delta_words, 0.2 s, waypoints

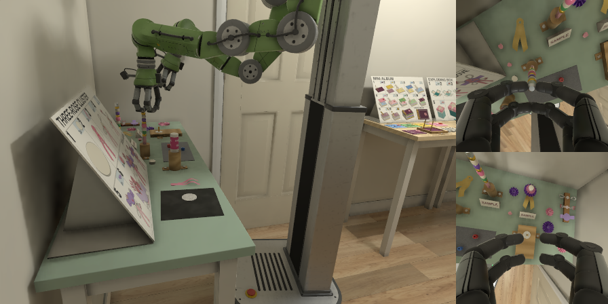R -282 162 1260, -42 91 3, -40 -22 89, 22, tips 18 -19 131, 18 19 131, -18 19 131, -18 -19 130. L -267 216 994, 0 100 0, 16 0 99, 9, tips 18 12 130, 18 -13 130, -18 -6 130, -18 6 130. Base. Camera 378, 1 33 94, 100 -4 0

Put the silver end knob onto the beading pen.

R right 0 tipaway 0t500500500i500500500m500500500r500501500 L left 2 down 2 near 8 cw 27 close 9t500494497i500510495m500510494r500490494
